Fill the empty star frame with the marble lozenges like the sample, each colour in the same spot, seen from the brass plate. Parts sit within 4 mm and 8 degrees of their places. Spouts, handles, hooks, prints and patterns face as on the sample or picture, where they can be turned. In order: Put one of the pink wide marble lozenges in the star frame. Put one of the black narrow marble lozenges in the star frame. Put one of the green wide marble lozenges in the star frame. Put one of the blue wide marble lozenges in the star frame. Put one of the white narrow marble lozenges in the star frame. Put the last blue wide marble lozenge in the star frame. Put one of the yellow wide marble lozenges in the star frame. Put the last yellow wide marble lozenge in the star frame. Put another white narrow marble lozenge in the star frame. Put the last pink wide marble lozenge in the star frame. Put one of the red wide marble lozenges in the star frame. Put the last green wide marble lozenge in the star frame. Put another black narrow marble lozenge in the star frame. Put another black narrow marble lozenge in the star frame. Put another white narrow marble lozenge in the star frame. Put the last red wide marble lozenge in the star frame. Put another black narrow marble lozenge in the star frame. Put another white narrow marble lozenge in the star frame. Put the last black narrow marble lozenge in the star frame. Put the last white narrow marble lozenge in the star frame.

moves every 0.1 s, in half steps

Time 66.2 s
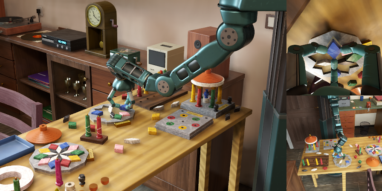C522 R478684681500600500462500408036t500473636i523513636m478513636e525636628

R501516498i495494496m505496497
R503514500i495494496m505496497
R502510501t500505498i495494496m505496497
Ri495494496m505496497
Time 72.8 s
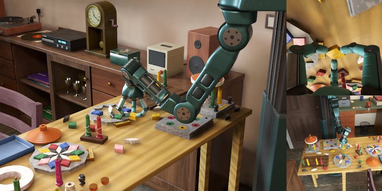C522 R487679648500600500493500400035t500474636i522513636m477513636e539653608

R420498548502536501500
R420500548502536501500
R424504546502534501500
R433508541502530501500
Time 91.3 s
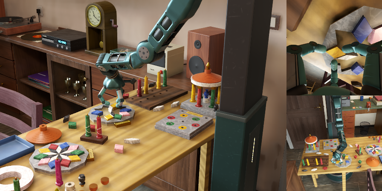C522 R466687696500600500452500412044t500470636i526515636m474515637e507606643

Rt500500501
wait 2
R501486496500498500500t500501500
R503470487500496500500t500503499i497498499m503498499
R510468462500492500500t500502500i498499500m502499500
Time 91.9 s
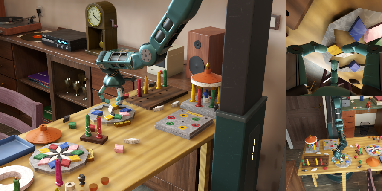C522 R467683694500600500454500411041t500471636i525515636m475514636e509608641

R518476434500488500500t500502499i498499499m503499499
R525486412500486500500t500500501i500500501m500500501
R526494402500484500500t500499500
R527498398500484500500m499500500
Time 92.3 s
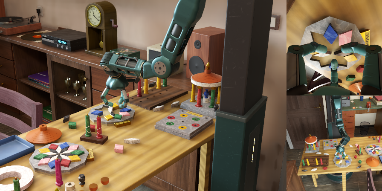C522 R472681675500600501464501407040t500472637i525514637m476514637e521617628

R525500399498484499500
R525502399497482500500
R525502399497482500500t500501500
R527500401500484500500
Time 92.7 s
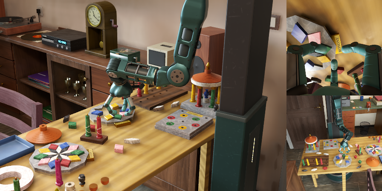C522 R477681654500600500476500403040t500471636i525514637m475514636e535621617

R527500401500484500500
R525502399497482500500
R525502399497482500500
R525502399498484499500
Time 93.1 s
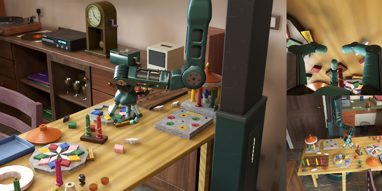C522 R483681632500600501488501401040t500472636i525514637m475514636e546622613

R526504402498484499500
R522508410497484500500
R518514424497486500500
R512520448498490499500
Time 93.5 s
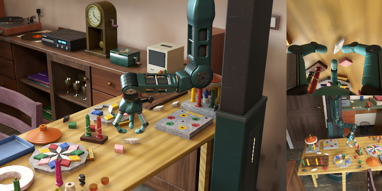C522 R488683614499600501499501400040t500472636i525514637m475514636e551622615

R507524469498494499500
R501516486
R501506496
hold
R500500500
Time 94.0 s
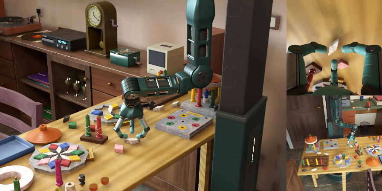C522 R489685612500600500501500400040t500472636i525514637m475514636e551622615

Rt500503500i497498499m502499500
R500508500t500501499m502499499
R502516501t500503498i495497497m505497498
R500520500t500499500i499500500m500500501
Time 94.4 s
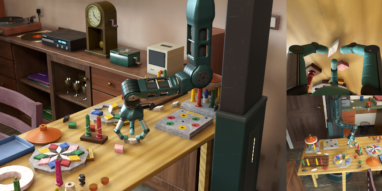C522 R489688612500600500501500400033t500474635i521512635m478512635e551622615

R500520500t500501500i498499499m502499499
R500516500t500500501i501500501m500500501
R500512500i499499500m502499500
R500506500t500503499i496498499m504498499
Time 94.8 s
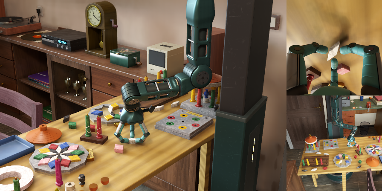C522 R489691612500600500501500400032t500474636i521512636m479512636e550622615

Rt500501501i501500501m500500501
Rt500500501
Rt500499501
Rt500502500i498499500m502499500
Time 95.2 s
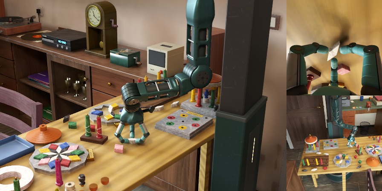C522 R489691612500600500501500400032t500475637i521512636m479512637e550622615

Rt500505500i496498500m504497500
Rt500506500
Ri496498500m504498500
Rt500504500i496498500m504497500
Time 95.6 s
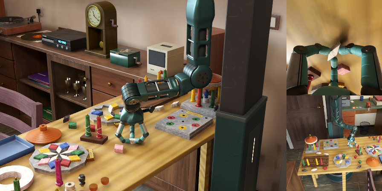C522 R489691612500600500501500400023t500480637i517510637m483510637e550622615

Rt500500499i499499499m502499499
Rt500502498i496498497m504498497
Rt500502497m505497496
R500498500t500504498i495497498
R500482500500502500500
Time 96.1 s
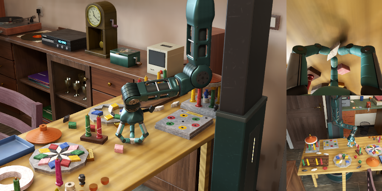C522 R489690612500600500501500400022t500480636i516509636m484509636e551622615

R499464504500504500500i496498498
R493452525500512500500
R486450548500522500500
R476462573500530500500
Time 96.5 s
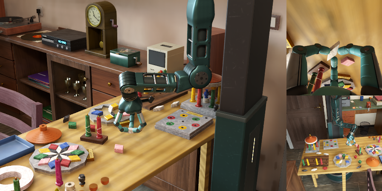C522 R487681619500600500489500401021t500480637i516509637m484509636e550622614

R469478591500534500500
R467490600500534500500
R467496600501534498500
R468498603501534498500
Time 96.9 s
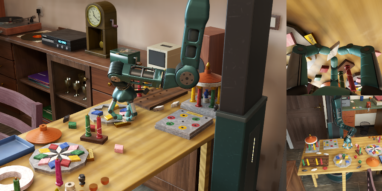C522 R480679640500600499464499407021t500480637i516509637m484509636e541622614

R466500604503534500500
R468502603502534501500
R469502598502534501500i497497497m503497498
R471506590503530500500i497497497m503497498
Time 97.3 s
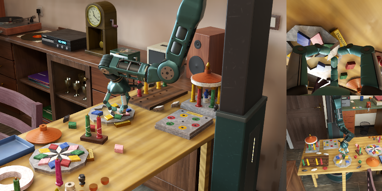C522 R473679661500600499442499418021t500480637i516509637m484509636e526619621

R475510578503526500500i497497497m503497498
R483514556500520500500i497496497m503496498
R489516532500514500500i497496497m503496498
R496512515503508500500i497496497m503496498
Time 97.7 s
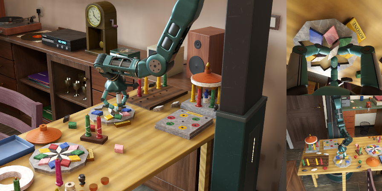C522 R470682672500600499432499427021t500480637i516509636m484509637e516615629

R499506504i497496497m503496498
Ri497496497m503496497
Ri497496497m503496497
Ri497496497m503496497
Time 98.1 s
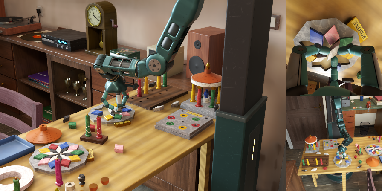C522 R470683672500600500432500427021t500480637i516509636m484509637e516615629

Ri497496497m503496497
R498502499i497496497m503496497
R498504499i497496497m502496497
R498508499i497496497m502496497
R500512500i497496497m502496498
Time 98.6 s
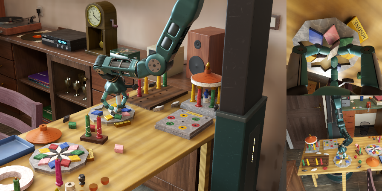C522 R469684672500600500432500427021t500480637i516509636m484509636e515614629

R500516500i497496497m502496498
R500516500i497496497m502496498
R500512500i498496497m502496498
R500506500i498496497m502496498
